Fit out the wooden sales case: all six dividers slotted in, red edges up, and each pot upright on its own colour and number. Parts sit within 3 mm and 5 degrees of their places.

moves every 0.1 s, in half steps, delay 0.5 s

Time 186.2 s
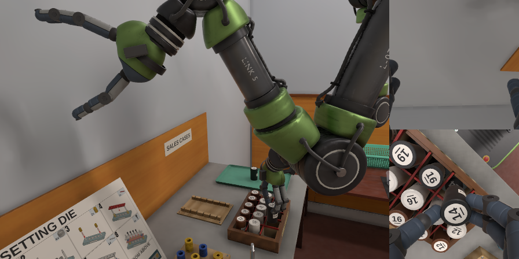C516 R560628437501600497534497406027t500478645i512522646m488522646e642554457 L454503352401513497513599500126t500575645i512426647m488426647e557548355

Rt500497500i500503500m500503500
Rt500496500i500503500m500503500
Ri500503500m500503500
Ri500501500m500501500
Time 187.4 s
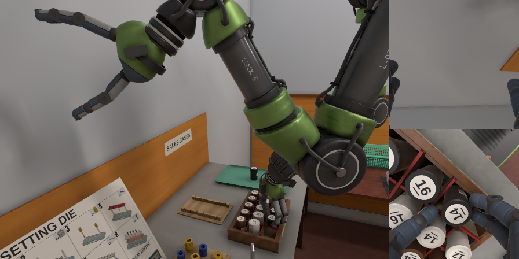C516 R560635437501600497534497406038t500472645i512526646m488527646e641554457 L454503352401513497513599500126t500575645i512426647m488426647e557548355

R513492649503500501500
R512498650
R513500649
R512500650
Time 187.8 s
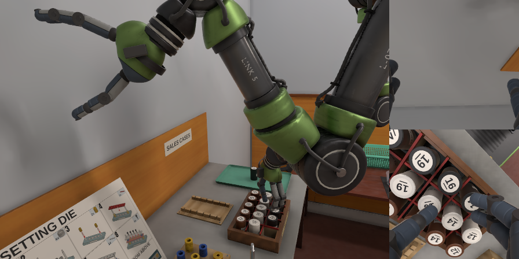C516 R561625449501600497534497406039t500471645i512527646m488528646e648553458 L454503352401513497513599500126t500575645i512426647m488426647e557548355

R513500652505500502500
R513500652
R513500652
R513500652
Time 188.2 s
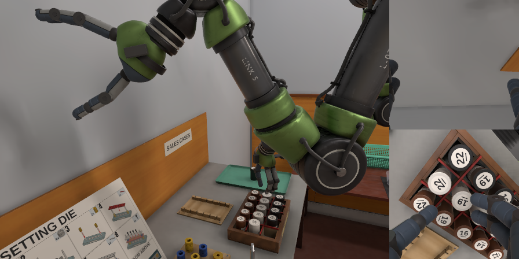C516 R562624473501600497534497406039t500471645i512528646m488528646e653552454 L454503352401513497513599500126t500575645i512426647m488426647e557548355

R511500653
R511502653
R511506653503500501500
R511516636
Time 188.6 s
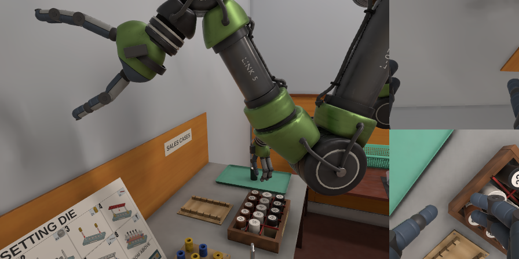C516 R564624497501600498534498406040t500471645i512528646m488528646e649553450 L454503352401513497513599500126t500575645i512426647m488426647e557548355

R510530611504500500500
R508534574
R505524541
hold
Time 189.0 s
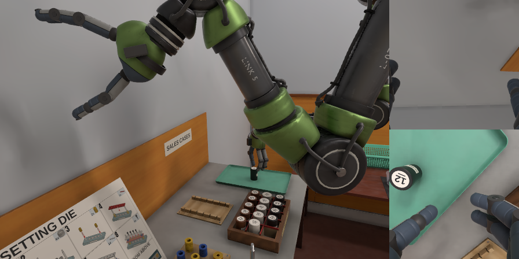C516 R565624521500600498534498406040t500471645i512528646m488528646e639554453 L454503352401513497513599500126t500575645i512426647m488426647e557548355

hold
hold
hold
R501514497
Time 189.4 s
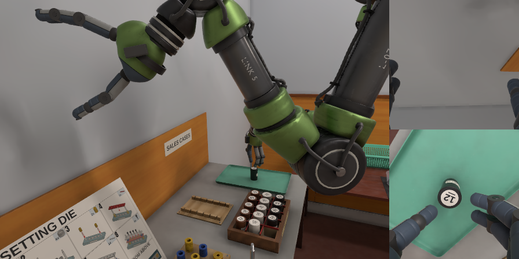C516 R566629536501600499534499406040t500471645i512528646m488528646e632553460 L454503352401513497513599500126t500575645i512426647m488426647e557548355

R501530497
R501542497
R502542499501502502500t500504500i500496500m500496500
R502532499
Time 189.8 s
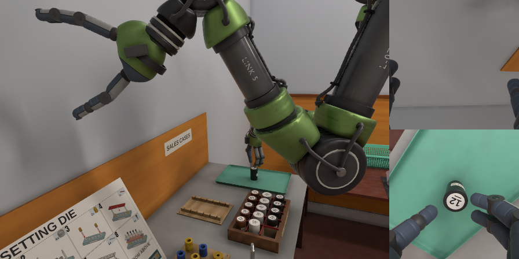C516 R566629537500600500534500406040t500471645i512528646m488528646e631553460 L454503352401513497513599500126t500575645i512426647m488426647e557548355

R502522499t500504500i500496500m500496500
Rt500504500i500496500m500496500
Rt500504500i500496500m500496500
Rt500504499i500497499m500497499
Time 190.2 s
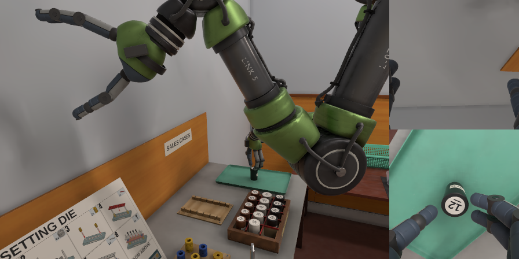C516 R566635536501600500533500406039t500472645i512527646m488527646e630553461 L454503352401513497513599500126t500575645i512426647m488426647e557548355

Rt500509497i500493498m500494498
Rt500513495i500490497m500490497
Rt500513495
R502488499t500514496i500488497m500489497
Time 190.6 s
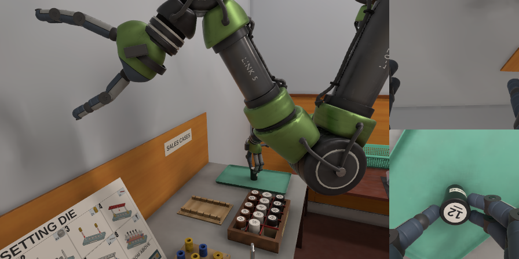C516 R566637536500600500533500406030t500476645i512523646m488523647e630553462 L454503352401513497513599500126t500575645i512426647m488426647e557548355

R502468499t500513496
R502436496m500488497
R502402495
R499390470
R495402434
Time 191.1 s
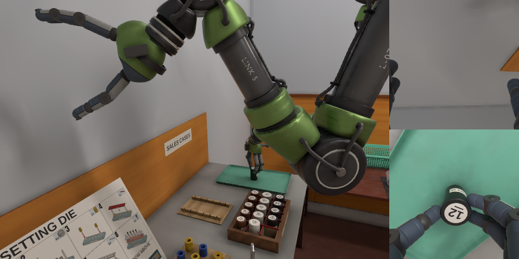C516 R566637536500600500533500406028t500478644i512523646m488523646e630553462 L454503352401513497513599500126t500575645i512426647m488426647e557548355

R492432397t500514495i500487496m500488496
R489462371
R487484360
R487496356
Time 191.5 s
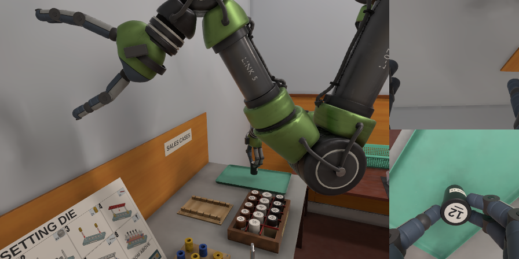C516 R566625535500600501533501406028t500478644i512523646m488522646e633554459 L454503352401513497513599500126t500575645i512426647m488426647e557548355

R487500356
R488500357
R488500357
R487500356
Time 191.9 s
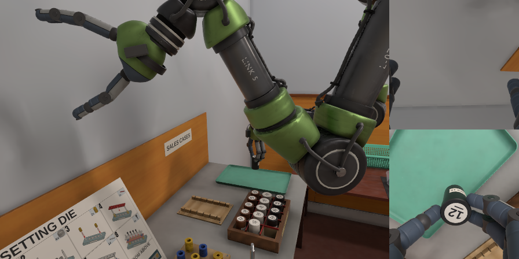C516 R564616517500600501533501406027t500478644i512523646m488522646e641553452 L454503352401513497513599500126t500575645i512426647m488426647e557548355

R487500356
R486500354
R487500356
R484500355
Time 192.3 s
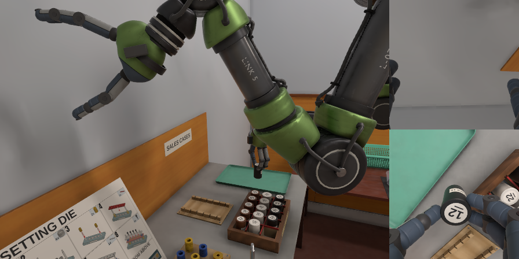C516 R562616494500600501533501406027t500478644i512523646m488522646e650553451 L454503352401513497513599500126t500575645i512426647m488426647e557548355

R484502355
R486502354497498499500
R486502354
R486502354
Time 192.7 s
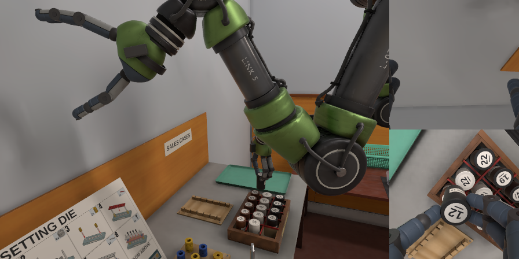C516 R560616471500600501533501406027t500478644i512523646m488522646e652552455 L454503352401513497513599500126t500575645i512426647m488426647e557548355

R487508365
R489516384
R495520418
R497514454
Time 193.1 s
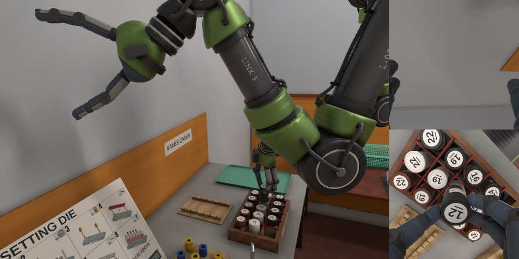C516 R557616448500600501533501406027t500478644i512523646m488522646e645553458 L454503352401513497513599500126t500575645i512426647m488426647e557548355

hold
hold
hold
hold
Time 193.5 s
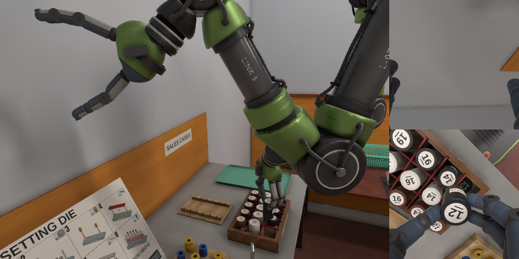C516 R555618429500600501534501406027t500478644i512523646m488522646e636554454 L454503352401513497513599501126t500575645i512426647m488426647e557548355

R501528502497500499500
R501556502494500497500
R502582503t500513496
R501584502
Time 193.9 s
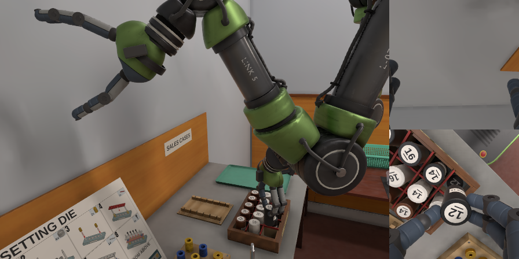C516 R555619426500600501534500406027t500478644i512523646m488522646e634554453 L454503352401513497513599500126t500575645i512426647m488426647e557548355

R503570501
R503548501t500510497i500490497m500491497
R503528501t500503499i500497499m500497499
R503514501t500499500i500501500m500501500
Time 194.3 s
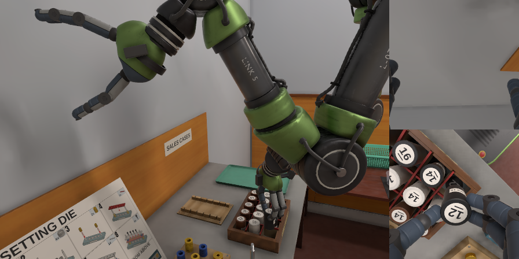C516 R554626426501600498534498406027t500478644i512523646m488522646e633554453 L454503352401513497513599501126t500575645i512426647m488426647e557548355

Rt500498500i500502500m500502500
Rt500497500i500503500m500503500
Rt500497500i500503500m500503500
hold
